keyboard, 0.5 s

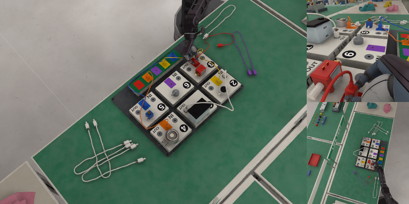R 137 1427 927, 47 74 -49, -74 2 -67, 4, tips 17 27 104, 13 50 105, 6 38 53, -8 36 47, -18 35 43. Base. Camera 1486, -5 90 44, 100 5 0

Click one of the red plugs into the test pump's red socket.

> r23 s3 z7 thumb -2 -16 4 index -3 18 4 middle -1 -1 7 ring 0 -1 8 little 0 -1 4
